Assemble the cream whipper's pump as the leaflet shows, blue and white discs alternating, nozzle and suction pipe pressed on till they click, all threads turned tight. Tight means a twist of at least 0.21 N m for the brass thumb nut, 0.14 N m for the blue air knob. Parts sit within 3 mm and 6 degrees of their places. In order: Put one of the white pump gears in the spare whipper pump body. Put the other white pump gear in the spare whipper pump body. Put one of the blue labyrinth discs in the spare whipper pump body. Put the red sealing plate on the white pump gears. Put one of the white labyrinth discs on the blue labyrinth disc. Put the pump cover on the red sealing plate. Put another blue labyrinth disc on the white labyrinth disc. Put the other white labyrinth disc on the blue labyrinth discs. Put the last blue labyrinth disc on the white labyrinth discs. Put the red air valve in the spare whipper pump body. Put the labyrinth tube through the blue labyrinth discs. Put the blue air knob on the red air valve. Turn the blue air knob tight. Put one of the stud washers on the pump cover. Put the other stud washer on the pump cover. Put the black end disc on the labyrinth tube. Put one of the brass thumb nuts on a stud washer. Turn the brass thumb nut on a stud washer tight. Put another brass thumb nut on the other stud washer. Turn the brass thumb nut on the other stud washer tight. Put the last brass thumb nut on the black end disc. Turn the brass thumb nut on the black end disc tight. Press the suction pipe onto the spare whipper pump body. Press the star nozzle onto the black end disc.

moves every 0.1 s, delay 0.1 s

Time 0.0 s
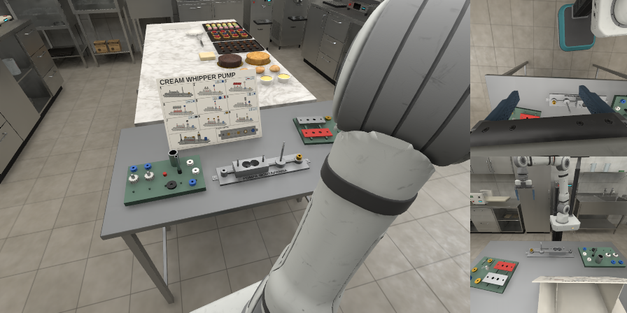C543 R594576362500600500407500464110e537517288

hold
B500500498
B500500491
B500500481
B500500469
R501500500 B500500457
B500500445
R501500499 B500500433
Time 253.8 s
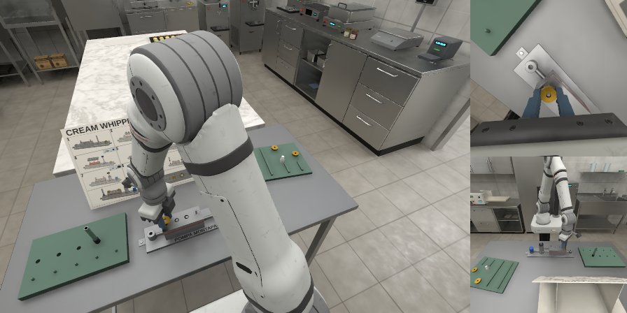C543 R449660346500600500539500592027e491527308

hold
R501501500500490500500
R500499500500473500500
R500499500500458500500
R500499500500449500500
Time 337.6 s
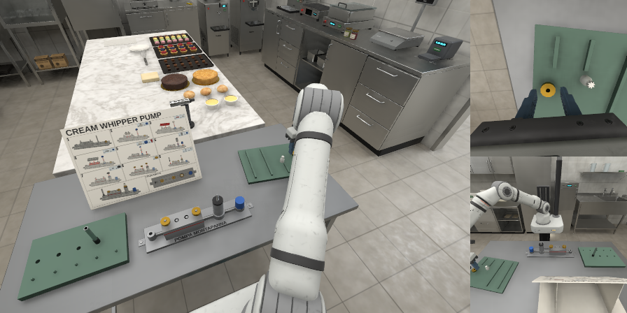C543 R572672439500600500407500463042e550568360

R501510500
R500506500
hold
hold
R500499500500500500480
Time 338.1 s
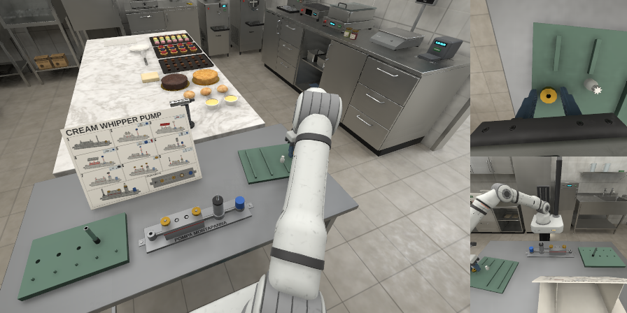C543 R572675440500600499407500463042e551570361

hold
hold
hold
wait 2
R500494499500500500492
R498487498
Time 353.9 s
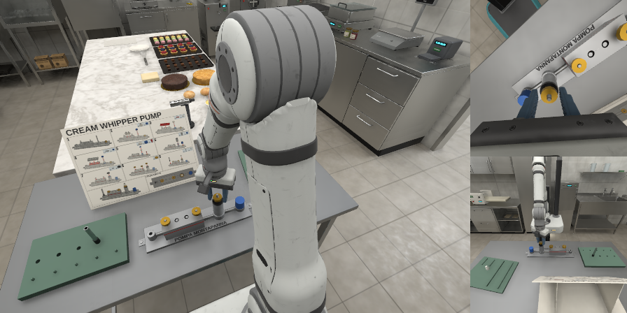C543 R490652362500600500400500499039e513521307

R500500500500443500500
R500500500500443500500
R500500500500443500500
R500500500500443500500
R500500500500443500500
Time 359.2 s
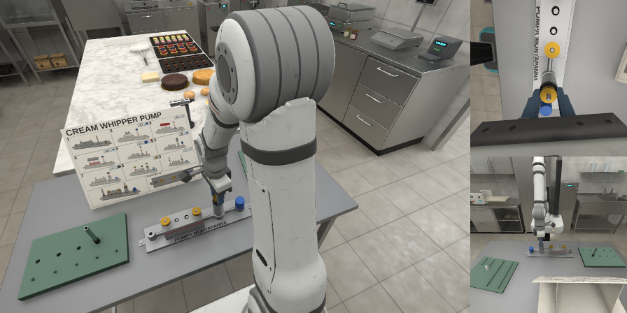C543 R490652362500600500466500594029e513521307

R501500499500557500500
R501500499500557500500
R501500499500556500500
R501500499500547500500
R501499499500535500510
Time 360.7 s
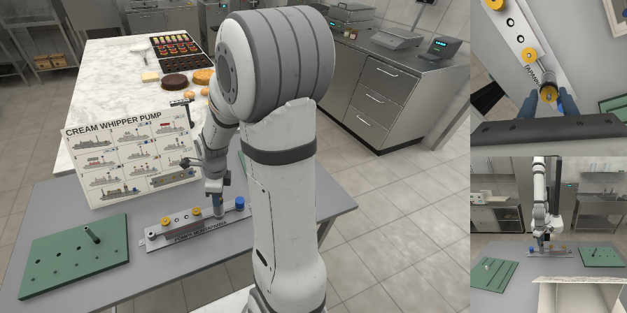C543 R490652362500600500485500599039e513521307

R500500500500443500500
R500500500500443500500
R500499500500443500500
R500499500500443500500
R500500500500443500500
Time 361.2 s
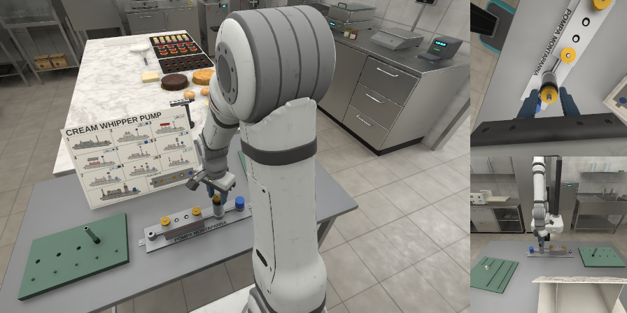C543 R490652362500600500408500539039e513521307

R501500500500443500500
R501500500500443499500
R500500500500443499500
R499500500500443500500
R500500500500443500500
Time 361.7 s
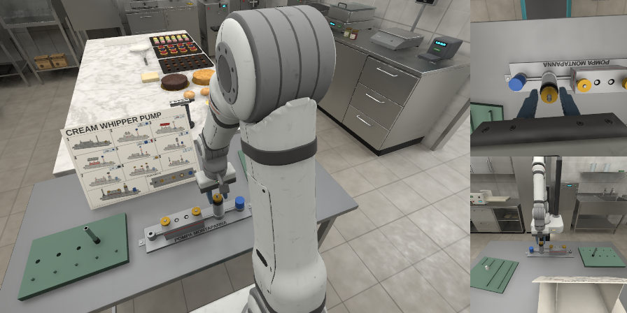C543 R490652362500600500419500442039e513521307

R501499500500444500500
R500499499500443500500
R500500500500443500500
R500500500500443500500
R500500500500443500500
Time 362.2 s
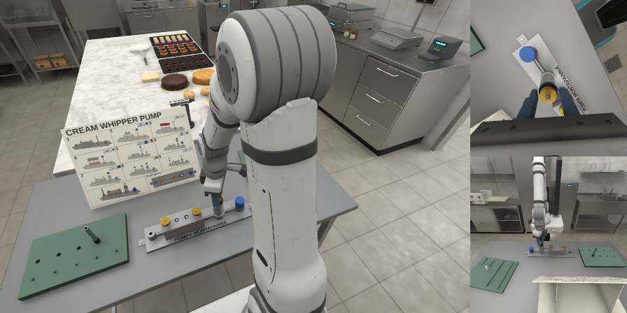C543 R490652362500600500507500400039e513521307

R500500500500443500500
R500500500500443500500
R500500500500443500500
R500500500500443500500
R500500500500445500500
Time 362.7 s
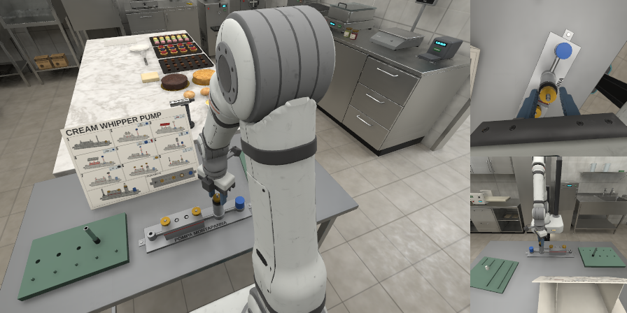C543 R490652362500600499589500454039e513522307

R500500500501455500500
R500500500501467500485
R500499499500480500500
R500499500500490500500
hold
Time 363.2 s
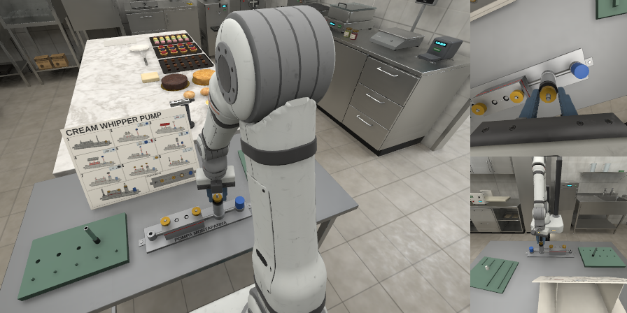C543 R490652362500600500599500515029e513521307

hold
hold
R501500500500500500494
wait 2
R501500500500514500500
R501500500500529500500
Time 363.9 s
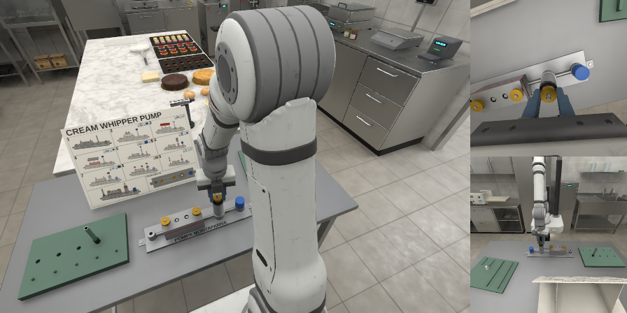C543 R490652362500600500599500510028e513521307

R501500500500543500500
R501500500500552500500
R501500500500557500500
R501500500500558500500
R501500499500557500500
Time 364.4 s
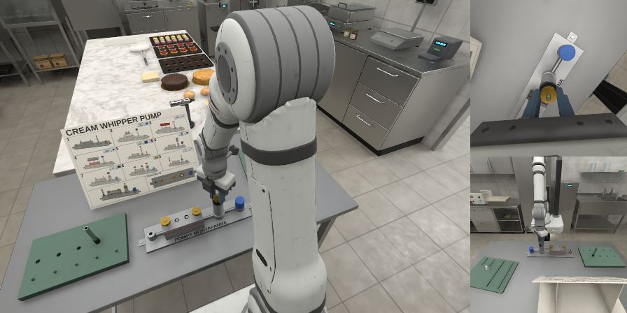C543 R490652362500600500570500429027e513521307

R501500499500557500500
R501500499500557500500
R501500499500557500500
R501500499500557500500
R501500499500557500500
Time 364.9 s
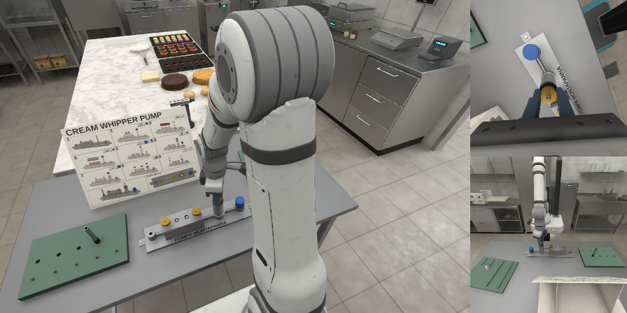C543 R490652362500600500476500403027e513521307

R501500499500557500500
R501500499500557500500
R501500499500557500500
R501500499500557500500
R501500499500557500500
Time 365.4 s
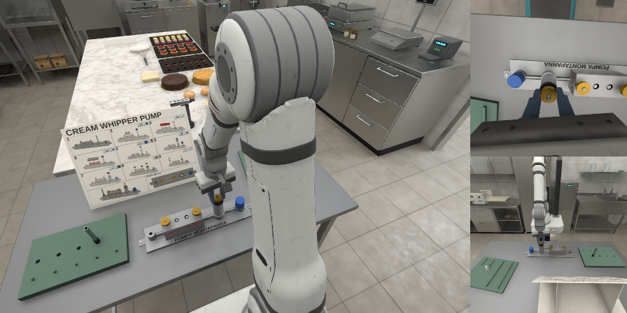C543 R490652362500600500405500470027e513522307

R501500499500557500500
R501500499500558500500
R501500499500558500500
R501500499500557500500
R501500499500557500500
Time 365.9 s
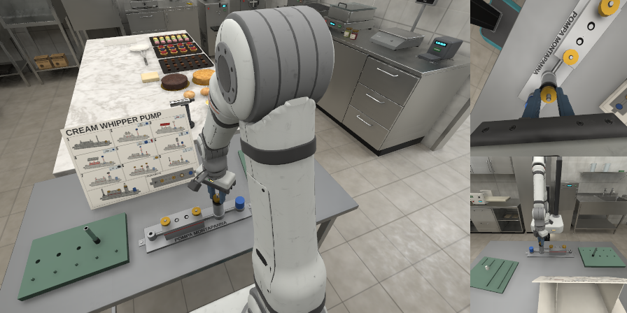C543 R490653362500600500425500566027e513522307

R501500499500557500500
R501500499500557500500
R501500499500557500500
R501500499500557500500
R501500499500557500500
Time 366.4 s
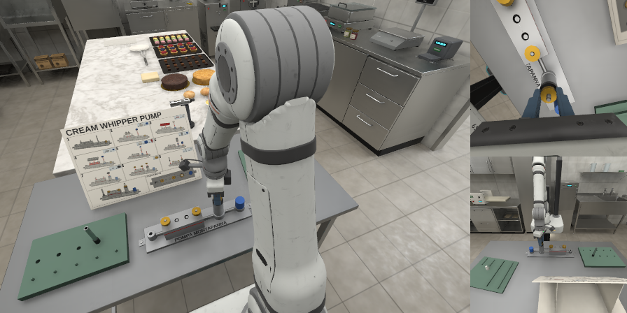C543 R490653362500600500516500599027e513522307

R501500499500555500500
R501500499500546500500
R501500499500534500512
R501500499500520500500
hold
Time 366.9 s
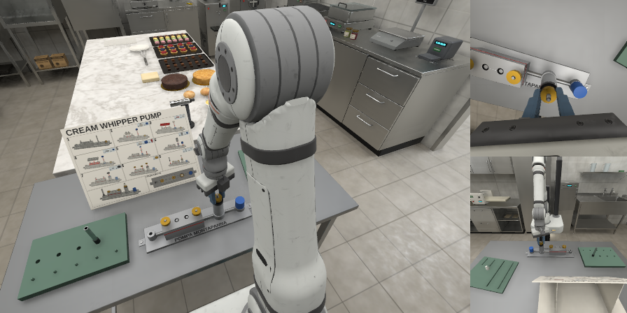C543 R490653362500600500577500564027e513522307

R501500499500490500500
R501500499500473500500
R501500499500458500500
R501499500500448500500
R500499500500443500500
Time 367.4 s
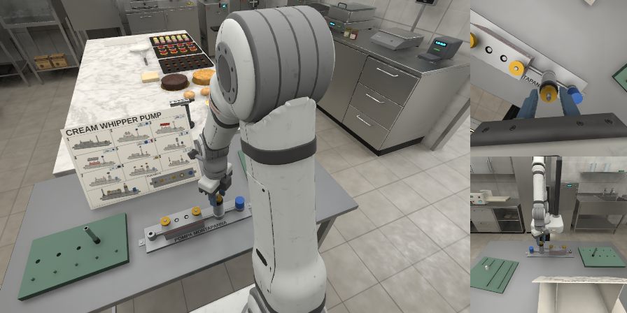C543 R490653362500600500535500594039e513522307

R500500500500443500500
R500500500500443500500
R500500500500443500500
R500500500500443500500
R500500500500443500500
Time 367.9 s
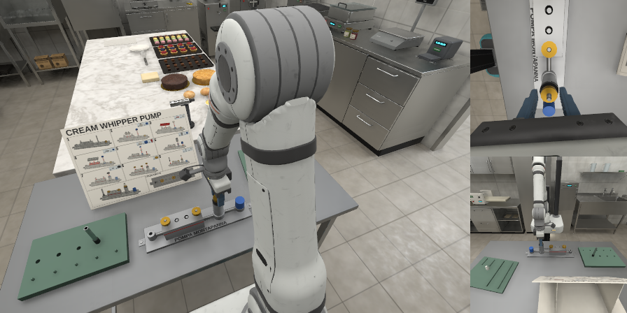C543 R490653362500600500438500579039e513522307

R500500500500443500500
R500500500500443500500
R500500500500443500500
R500500500500443500500
R500500500500444500500
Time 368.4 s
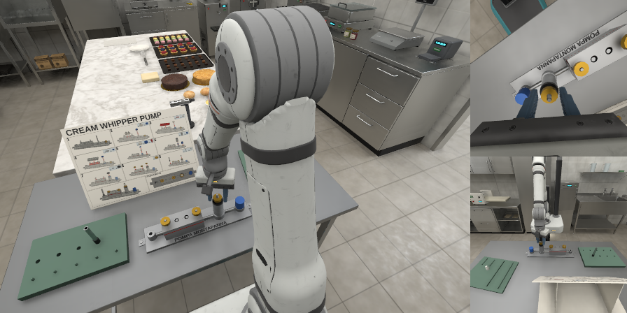C543 R490653362500600500401500488039e513522307

R500500500500444500500
R500499500500443500500
R500499500500443500500
R500500500500443500500
R500500499500443500500
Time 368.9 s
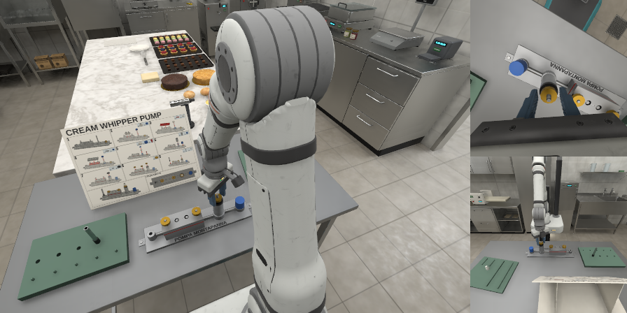C543 R490653362500600500458500409039e513522307

R500500500500443500500
R500500500500443500500
R500500500500443500500
R500500500500443500500
R500499500500443500500
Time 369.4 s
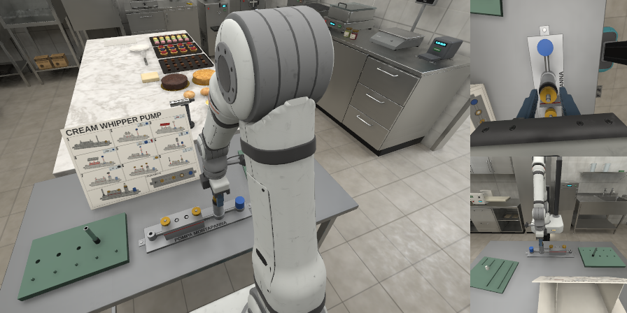C543 R490653362500600499555500417039e513522308

R500499500500443500500
R500500500500443500500
R500500500500445500500
R500500500500455500500
R500500500500467500485
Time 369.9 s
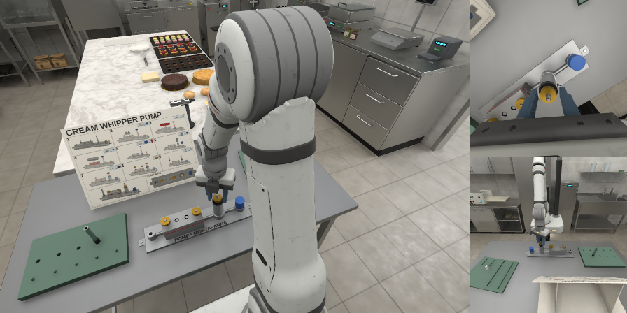C543 R490653362501600500600499497039e513522307

R500500500500480500500
R500500500500490501500
hold
hold
hold
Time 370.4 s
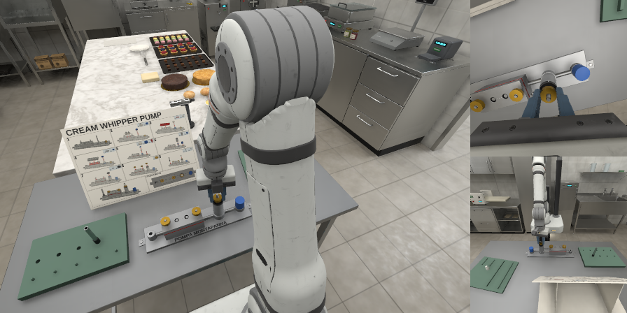C543 R490653362500600500599500517027e513522308

R501500500500500500496
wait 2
R501500500500513500500
R501500500500527500500
R501500500500540500500
R501500500500548500500
R501500500500553500500
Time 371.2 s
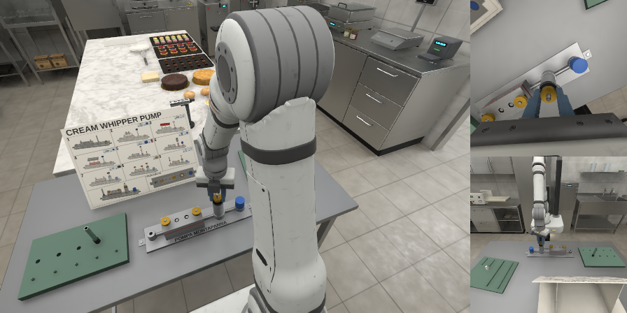C543 R490653362500600500597500476027e513522307

R501500500500554500500
R501500500500554500500
R501500499500553500500
R501500499500553500500
R501500499500554500500
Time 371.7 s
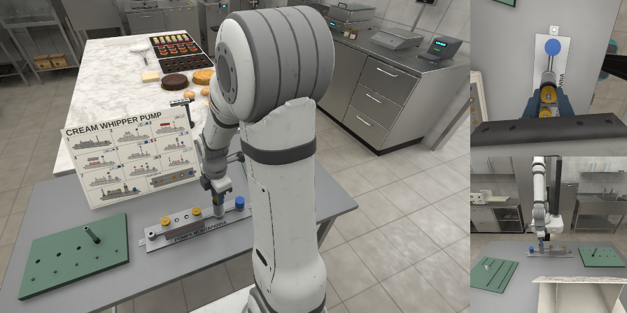C543 R490653362500600500537500407027e513521307

R501500499500554500500
R501500499499554500500
R501500499499554500500
R501500499500554500500
R501500499500554500500
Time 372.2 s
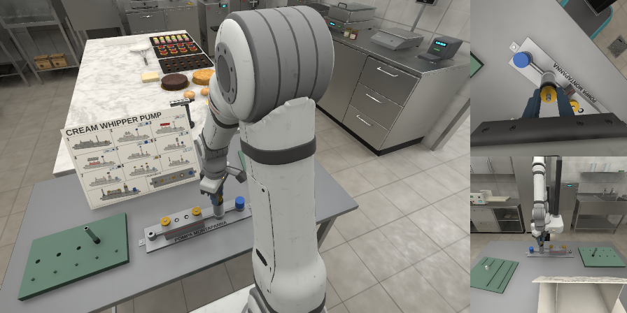C543 R490653362500600500446500416027e513522307

R501500499500554500500
R501500499500554500500
R501500499500553500500
R501500499500553500500
R501500499500554500500
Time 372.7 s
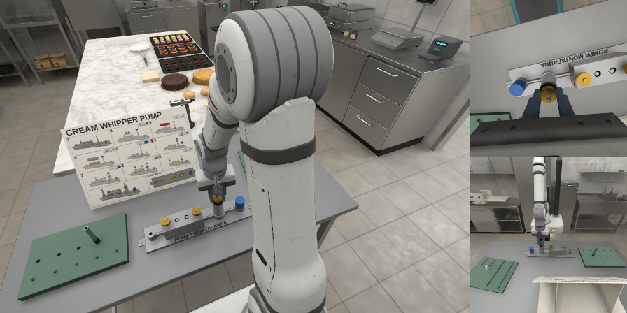C543 R490653362500600500400500495027e513522307

R501500499500554501500
R501500499500552501500
R501500499500543500500
R501500499500533500500
R501500499500523500500
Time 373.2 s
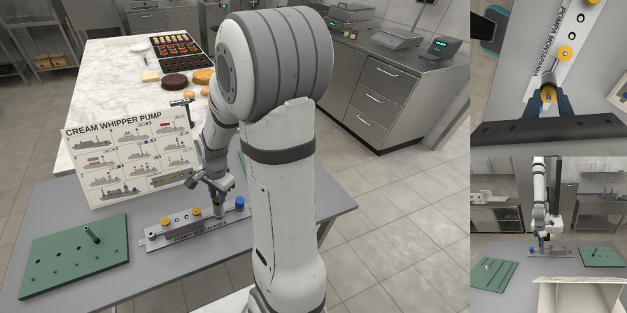C543 R490653362500600500430500572027e513522308

R501500499500517500500
R501500499500514500500
R501500499500514500500
R501500499500514500500
R501500499500514500500
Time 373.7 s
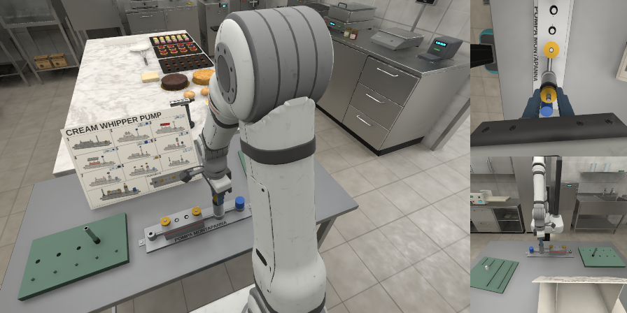C543 R490653362500600500454500589027e513522308

R501500499500514500500
R501500499500513500500
R501500499500513500500
R501500499500514500500
R500500499500514500500
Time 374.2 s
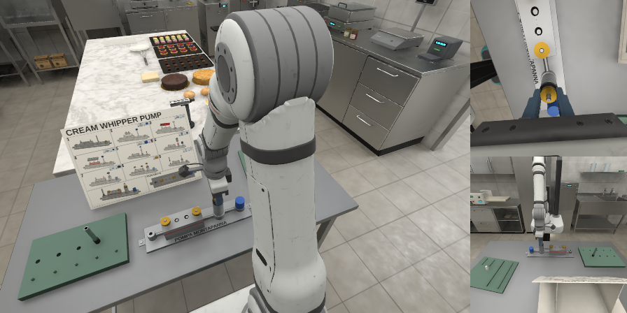C543 R490653362500600500476500597027e513522308

R500500500500498500500
hold
hold
hold
hold
R500500500500503500500
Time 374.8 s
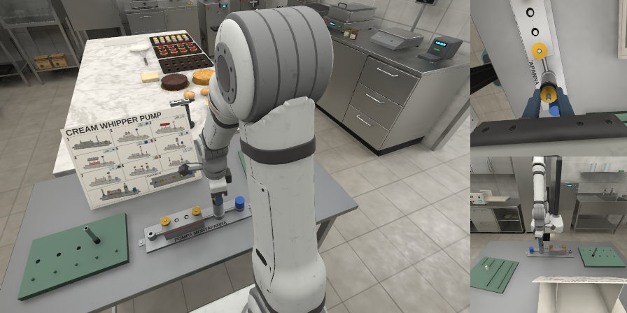C543 R490653362500600500477500597027e513522308

R500500500500506500500
hold
R500500500500503500500
hold
hold
R500500500500501500512
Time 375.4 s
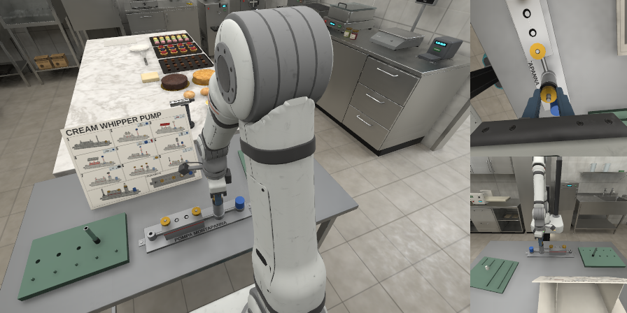C543 R490653362500600500481500598027e513522308

hold
hold
hold
hold
hold
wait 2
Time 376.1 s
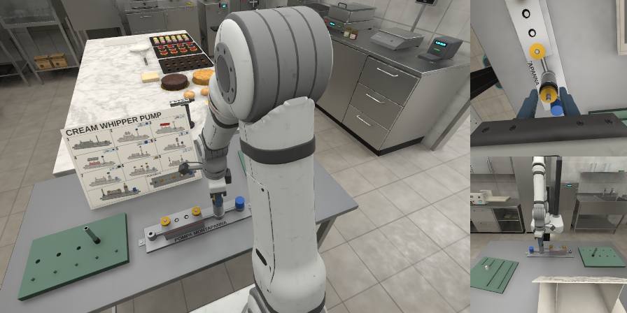C543 R490653362500600500482500598039e513522308

R500491500
R498483499500500500485
R487481495500497500500
R475485492500494500500
R471491492500488500500
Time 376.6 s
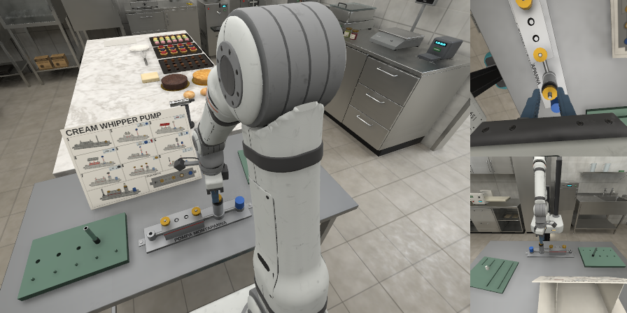C543 R484646361500600500478500598024e513520303

R474496493500484500500
R475498493500482500500
R473498492500481500500
R470499491500481501500
R467499491500481501500
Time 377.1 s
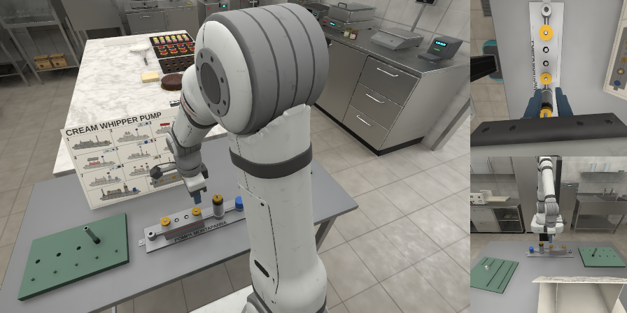C543 R470645356500600500449500586024e508520301

R466499491499481500500
R465499490499481500500
R465499490500482501500
R465499489500482501500
R465499490500482500500
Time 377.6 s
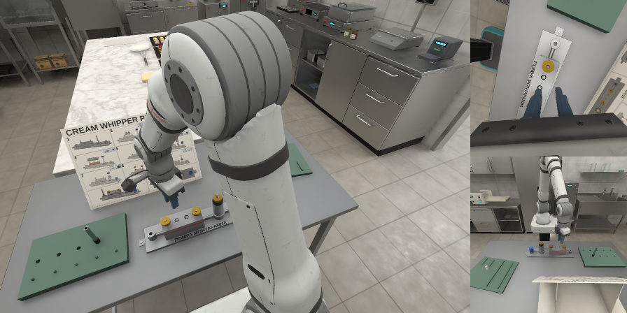C543 R452644351500600500423500564024e500522302

R465499491500481500500
R465499490500481500500
R465499490500481501500
R465499490500482501500
R465499490500482500500
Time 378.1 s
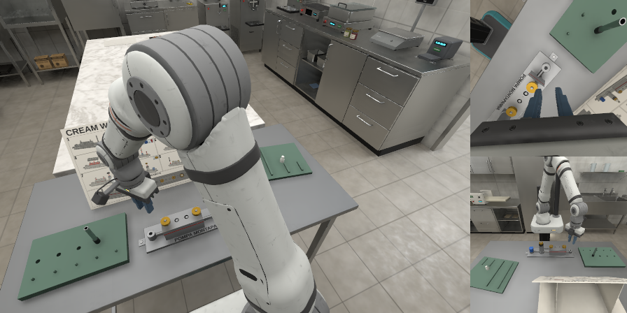C543 R434644346500600500406500535024e491526302

R465499490500481500500
R465499490500481500500
R466499490499482500500
R466498490499482501500
R467499491500481501500
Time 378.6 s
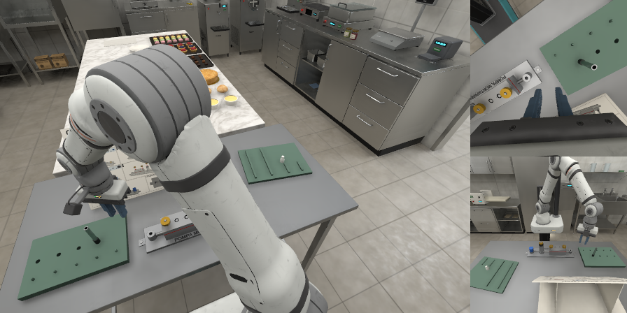C543 R416644341500600500400500502024e481530302

R469499491500481500500
R472500492500481500500
R474501493500482500500
R476501493500484501500
R476502493500487501500
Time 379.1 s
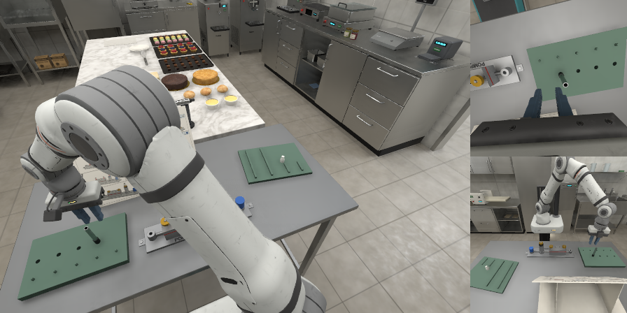C543 R401644336500600500405500469024e472535302

R480506494
R485509496500498500500
R492507498
hold
hold
